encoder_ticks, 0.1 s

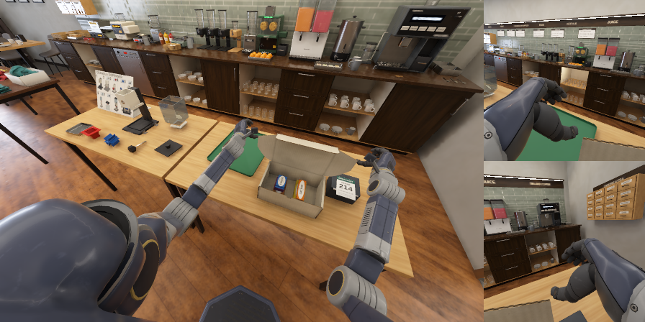R joints -3 38 17 65 1 -22 34, 764 -259 210, 77 32 -56, 60 -66 45, 60, tips 15 10 125, 21 84 125, 4 84 125, -12 85 122, -27 86 109. L joints 26 41 -38 65 -17 -25 87, 767 246 207, 76 -33 -56, -61 -66 -45, 60, tips 15 -9 125, 21 -85 126, 4 -84 125, -12 -85 122, -28 -87 109. Torso joints 617. Base. Camera 111 32 680, 65 27 -71, 39 -92 0
2012,2475,2239,2792,2056,1799,2438,60,15,10,125,21,84,125,4,84,125,-12,85,122,-27,86,109,2340,2519,1615,2784,1853,1767,3039,60,15,-9,125,21,-85,126,4,-84,125,-12,-85,122,-28,-87,109,617,0,0,2048

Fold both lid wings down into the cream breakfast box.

2008,2474,2243,2794,2049,1800,2442,60,15,9,125,21,85,125,4,84,125,-12,85,122,-27,86,109,2336,2517,1619,2785,1842,1767,3042,60,14,-9,125,21,-85,126,4,-85,125,-12,-86,122,-27,-86,109,617,0,0,2048
